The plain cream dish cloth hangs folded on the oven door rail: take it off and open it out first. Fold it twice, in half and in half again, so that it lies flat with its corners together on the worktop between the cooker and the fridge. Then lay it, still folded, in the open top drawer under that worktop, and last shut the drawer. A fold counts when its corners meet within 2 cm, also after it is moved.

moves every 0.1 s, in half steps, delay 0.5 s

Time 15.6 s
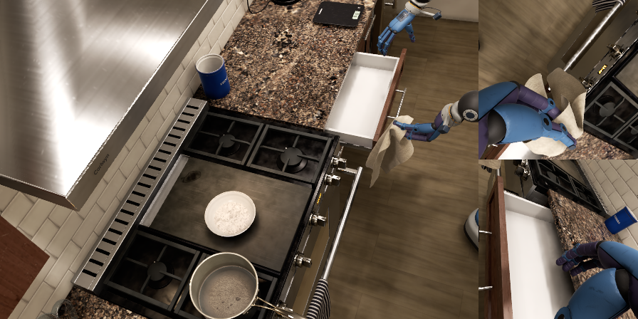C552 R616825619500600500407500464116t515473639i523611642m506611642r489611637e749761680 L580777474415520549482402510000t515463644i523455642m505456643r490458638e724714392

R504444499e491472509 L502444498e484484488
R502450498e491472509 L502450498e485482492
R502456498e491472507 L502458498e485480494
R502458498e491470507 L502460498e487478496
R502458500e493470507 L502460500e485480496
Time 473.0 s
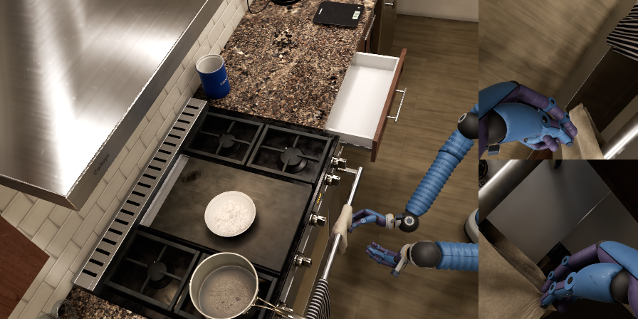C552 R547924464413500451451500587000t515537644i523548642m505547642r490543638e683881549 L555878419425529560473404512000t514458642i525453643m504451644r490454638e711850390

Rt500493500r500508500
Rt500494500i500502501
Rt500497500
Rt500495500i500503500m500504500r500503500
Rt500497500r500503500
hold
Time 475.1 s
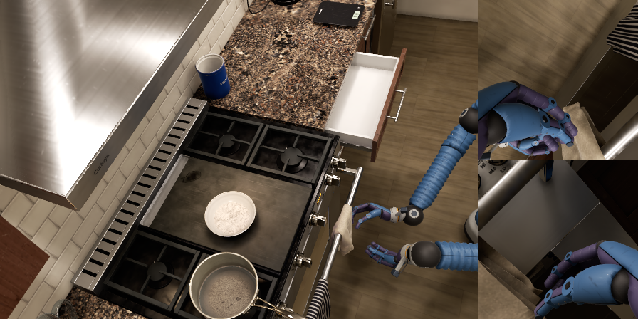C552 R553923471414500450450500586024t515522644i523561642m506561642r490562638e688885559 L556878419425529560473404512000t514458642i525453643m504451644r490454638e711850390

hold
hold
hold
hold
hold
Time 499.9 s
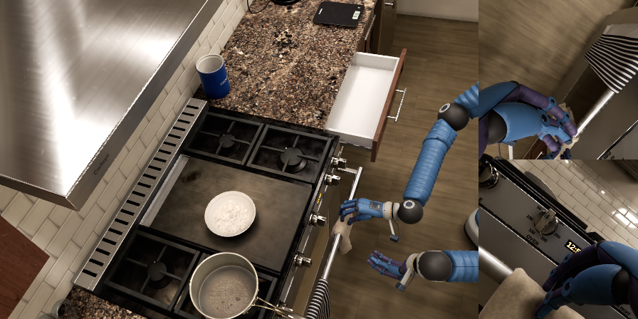C552 R540881452436576512430436531019t515520644i523554642m506556643r489554638e658857544 L551845396425529560473404511000t514455642i525452643m504450645r490454638e705832380

R502502502t500509501i498496498m499496499r500497498
Rt501517500i497494496m500494498r501496498
Rt501519500i498492496m500494498
Rt501518499i498493497m500493498r500498499
Ri499493497
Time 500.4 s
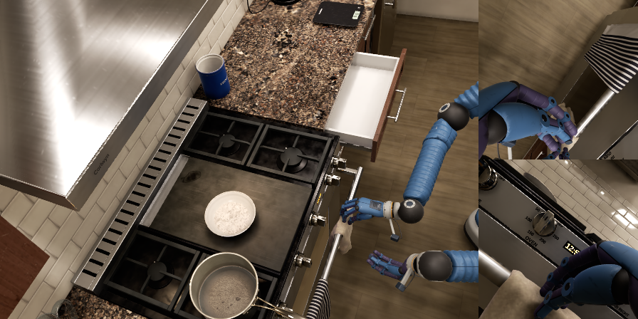C552 R540880452436576512430436531013t515520644i524545642m507551642r489548639e658857544 L551845396425529560473404511000t514455642i525452643m504450645r490454638e705832380

R498502504t501516499m500495499 Li498502499
Rt501517499i499493497m500495499
R500496504i498492497
R506480502m499496499
R512464499t501517498m499495498 Li500503499
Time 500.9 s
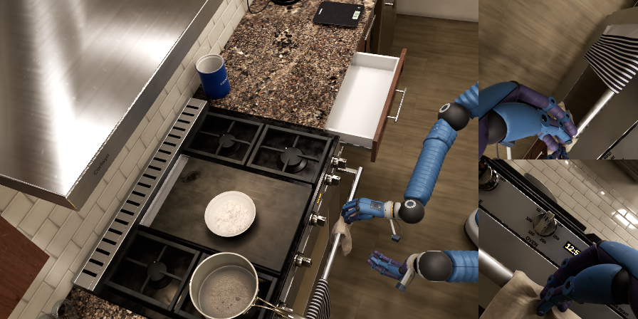C552 R541880451436576512430436531001t515528645i522541640m506547641r490543636e658858544 L551845396425529560473404511000t514455642i525452643m504450645r490454638e705832380

R514452497t501517498
R514448497m500495498e490488497
R512442497t501518499e486484497
R510438497m500494499e488484495
R508436500m500494498e488484493
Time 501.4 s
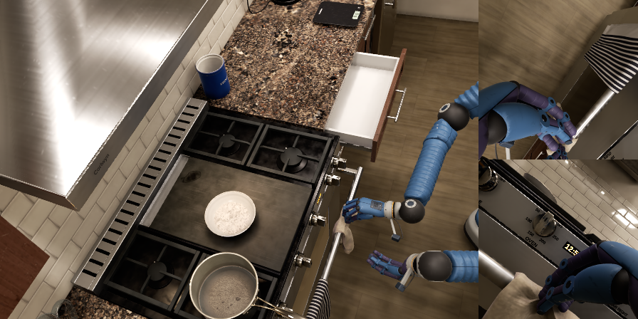C552 R541879451436576512430436531000t515529645i523539640m506544641r489543636e658858544 L551845396425529560473404511000t513455642i524452643m504450645r490454638e704832380

R508432500500500498500e486482493
R508432500t501518498i497492497e486480491
R506432500e487480489
R506430500500500498500e485478489
R508432500e485478489
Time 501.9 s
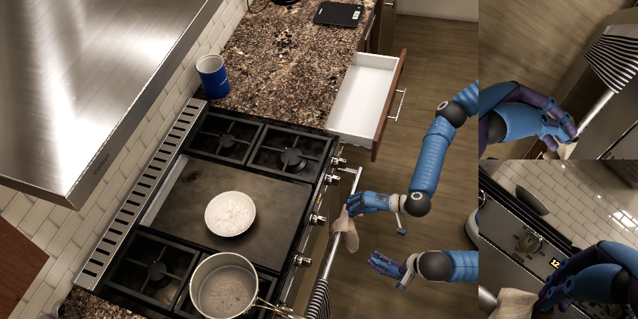C552 R544867450436576511430436531000t515530645i523539641m506544641r489543636e655855545 L551845396425529560473404511000t514455642i525452643m504450645r490454638e705832380

R508432500498500498500e485478489
R506430502
R506432502
R508434500500502498500
R506432500e485472485
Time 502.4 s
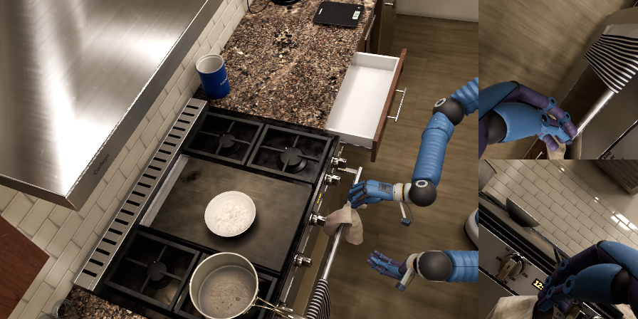C552 R545849450437577511429437531000t515530645i523539641m506544642r489543636e652850545 L551845396425529560473404511000t514455642i525452643m504450645r490454638e705832380

R506430500e483470489
R506432502500500498500e485472489
R506440502e489476487
R504466502e494486492
R502486502
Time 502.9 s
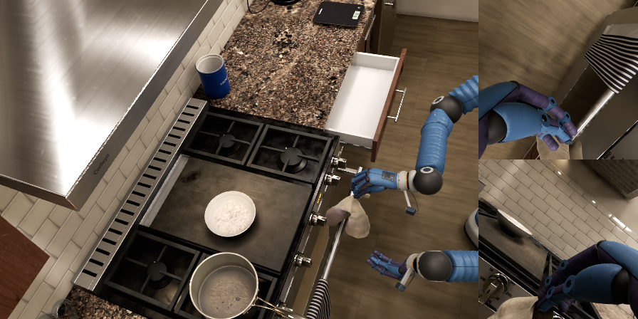C552 R547832449438578511428438532000t515530645i523538641m506544642r489543636e648845542 L551845396425529560473404511000t514455642i525452643m504450645r490454638e705832380

hold
hold
hold
hold
hold
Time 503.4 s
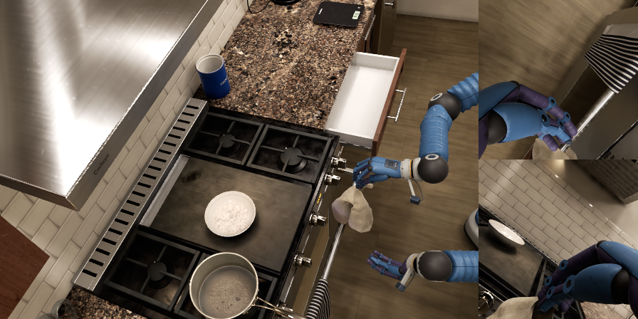C552 R548816449439579511427440532000t515530645i523539641m506544642r489543636e644838540 L551845396425529560473404511000t514455642i525452643m504450645r490454638e705832380

hold
R502496502498500500500
hold
hold
hold
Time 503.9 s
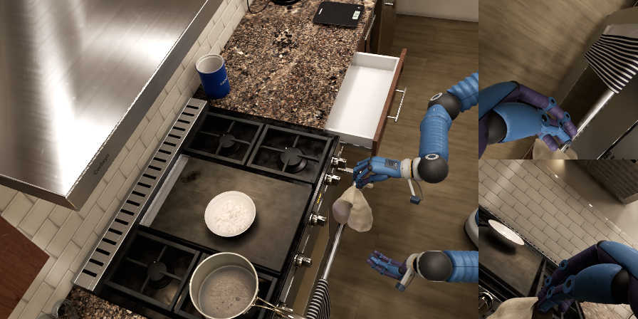C552 R548816449439579511427439532000t515530645i523539641m506544642r489543636e644838540 L551845396425529560473404511000t514455642i525452643m504450645r490454638e705832380

hold
hold
hold
hold
hold
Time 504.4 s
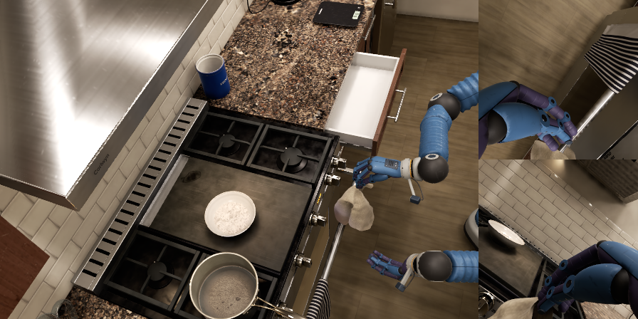C552 R548816449439579510427440532000t515530645i523539641m506544642r489543636e644838540 L551845396425529560473404511000t514455642i525452643m504450645r490454638e705832380

hold
hold
hold
hold
hold
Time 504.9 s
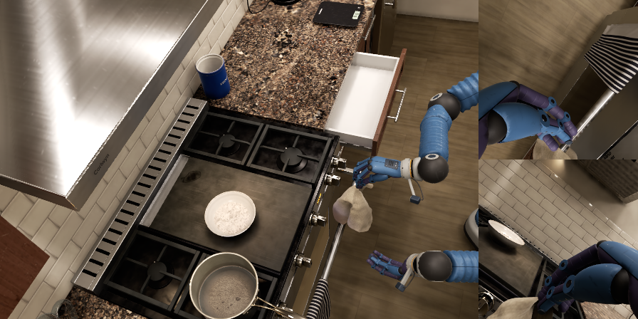C552 R548816449439579510427440532000t515530645i523539641m506544642r489543636e644838540 L551845396425529560473404511000t514455642i525452643m504450645r490454638e705832380

hold
hold
hold
hold
hold
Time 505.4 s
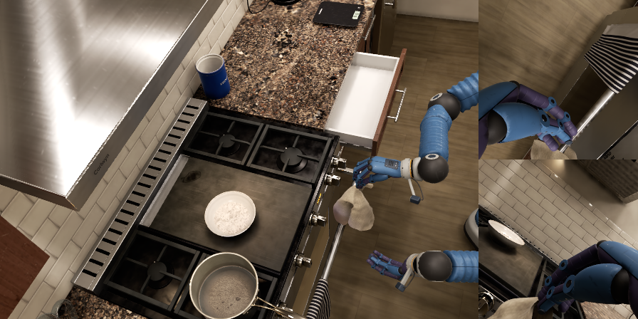C552 R548816449439579510427440532000t515530645i523539641m506544642r489543636e644838540 L551845396425529560473404511000t514455642i525452643m504450645r490454638e705832380

hold
hold
hold
hold
hold
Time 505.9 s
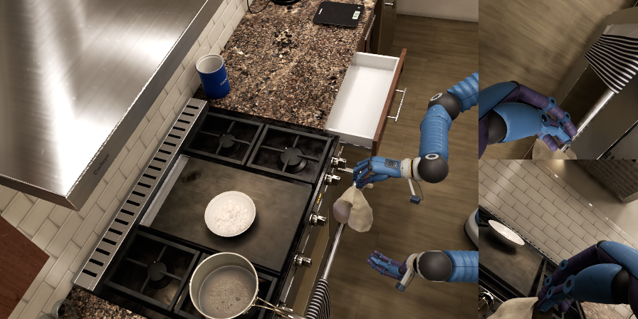C552 R548816449439579510427440532000t515530645i523539641m506544642r489543636e644838540 L551845396425529560473404511000t514455642i525452643m504450645r490454638e705832380

hold
hold
hold
hold
hold
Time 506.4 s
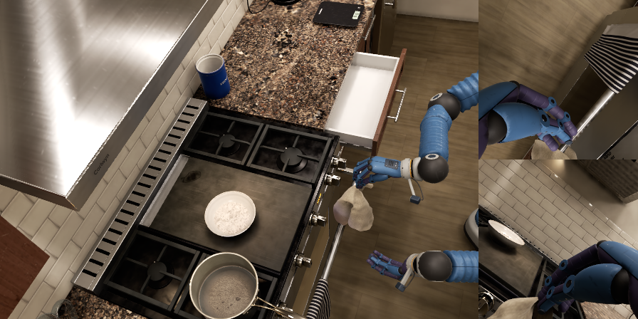C552 R548816449439579510427440532000t515530645i523539641m506544642r489543636e644838540 L551845396425529560473404511000t514455642i525452643m504450645r490454638e705832380

hold
hold
hold
hold
hold
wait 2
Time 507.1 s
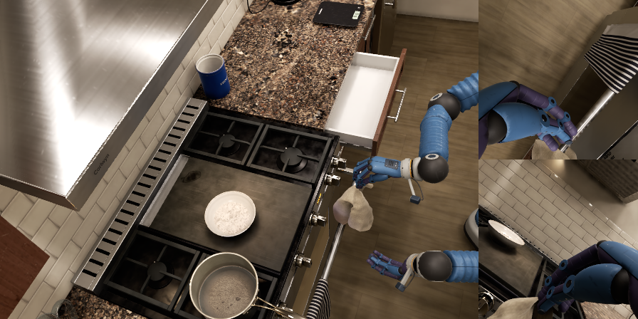C552 R548816449439579510427440532000t515530645i523539641m506544642r489543636e644838540 L551845396425529560473404511000t514455642i525452643m504450645r490454638e705832380

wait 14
Lm501503499
hold
hold
hold
Lm500502499
Lt498512498
hold
hold
Li499502500m500502499
hold
hold
Li499502499
Lt499512497m500502499
hold
hold
hold
R508468502500500502500t502525497i496490494m499493496r500499500
R516440499502500504500t502527497i495490494m499492496
R520428499502500504500t502527496
R520430499502500504500r500499500e487472489 Li500502499
R518430499i498487492e485468489
R520430499502500504500e487470489
R522432499r500499500e489472489
R526434501502500504500i498487493
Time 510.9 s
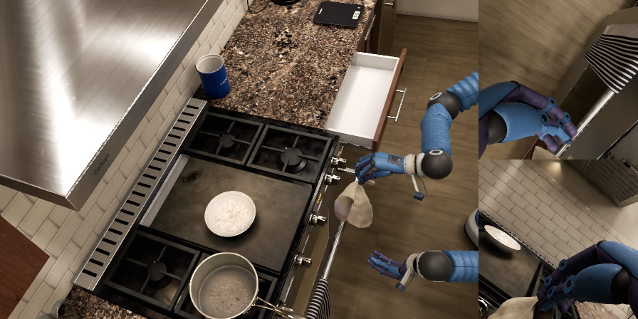C552 R550808449438578511428438532000t513532645i522539641m506544642r489542636e643836539 L551845396425529560473404511000t514455642i525452644m504450645r490454638e705832380

R528434503502500506500m500490495e497484482
R530436502r500499500e508502470
R530438502500500504500e507498472
R530438502502500506500
R530436502t503527497r500499500 Lt498512498
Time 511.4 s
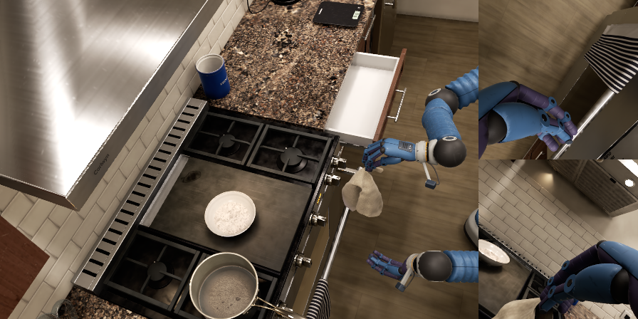C552 R555790448436576512430436531000t513531644i520540641m506544642r489541636e640828537 L551845396425529560473404511000t514455642i526452644m504450645r490454638e705832380

R532438502502500504500
R532436502502500504500
R530438502502500504500r501499500e501484476
R530436504500502506500e508494466
R528442503e505492472
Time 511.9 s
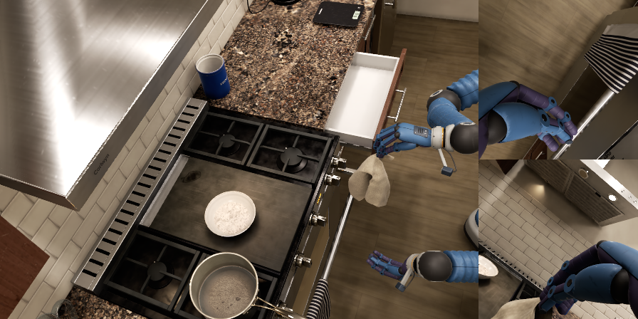C552 R563774448432572513433432529000t514531644i521540641m506544642r489540636e639825532 L551845396425529560473404511000t514455642i526452644m504450645r490454638e705832380

R518464503502500502500e499488486
R506486504e500498498
hold
hold
hold
